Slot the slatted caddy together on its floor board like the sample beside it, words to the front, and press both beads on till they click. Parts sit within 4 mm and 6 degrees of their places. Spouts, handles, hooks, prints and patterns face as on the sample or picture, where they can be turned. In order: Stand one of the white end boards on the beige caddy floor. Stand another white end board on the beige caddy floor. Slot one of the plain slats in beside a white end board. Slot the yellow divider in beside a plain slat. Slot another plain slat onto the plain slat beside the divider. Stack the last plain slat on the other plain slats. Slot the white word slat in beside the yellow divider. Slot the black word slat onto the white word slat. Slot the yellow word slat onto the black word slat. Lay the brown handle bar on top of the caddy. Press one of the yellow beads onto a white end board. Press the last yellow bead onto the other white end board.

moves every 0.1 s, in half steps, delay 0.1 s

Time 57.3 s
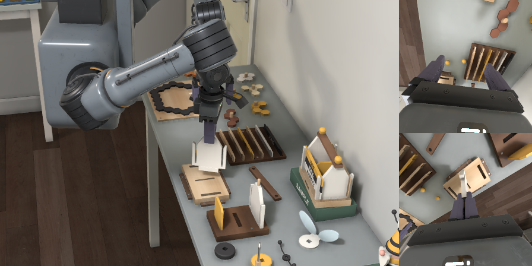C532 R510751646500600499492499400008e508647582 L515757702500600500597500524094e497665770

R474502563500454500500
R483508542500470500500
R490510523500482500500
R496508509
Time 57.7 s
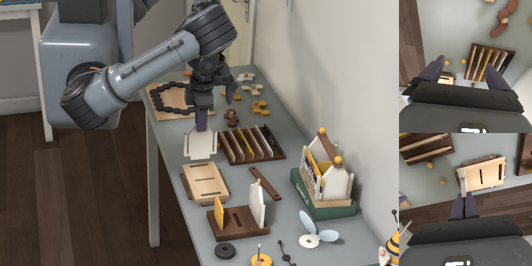C532 R505752658499600499522500402008e509647593 L515757703500600500597500524094e497665770

hold
hold
hold
hold
R502514501503500500500
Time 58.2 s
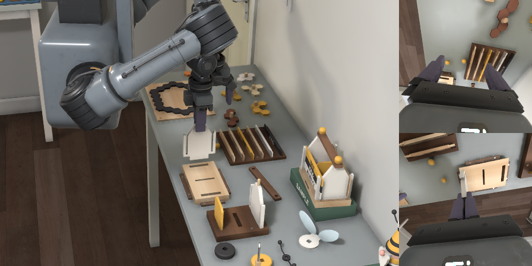C532 R504753659500600499524500403008e509647594 L515757702500600500597500524094e497665770

R503528500
R501534498
R500532500
R500528500
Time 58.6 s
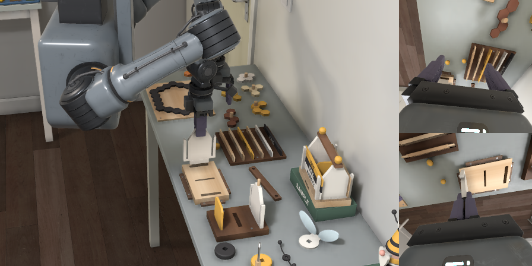C532 R505759659500600501524501403008e511651595 L515757702500600500597500524094e497665770

R500524500
R500524500
R500522500
R500516500
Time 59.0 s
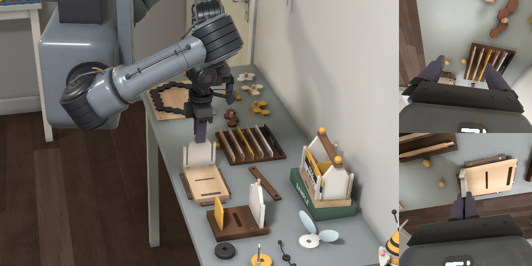C532 R505763659499600501524501403008e513654596 L515757702500600500597500524094e497665770

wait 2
R500506500
R500502500500500500522
R500500500
hold
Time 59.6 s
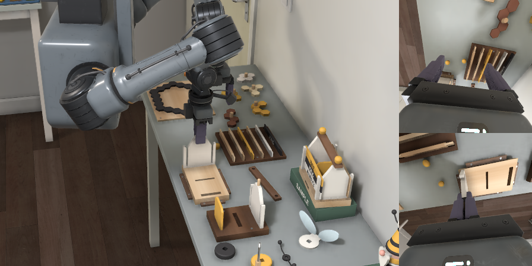C532 R505763659500600501524501403008e513654596 L515757702500600500597500524094e497665770

hold
hold
hold
R501496498
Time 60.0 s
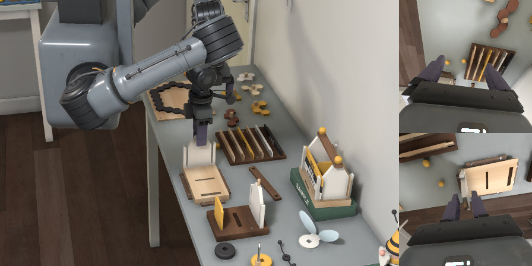C532 R505763659500600501524501403030e513654596 L515757702500600500597500524094e497665770

R501482498
R501464498500498500500e485470486
R506434492500494500500
R511412483500486500500
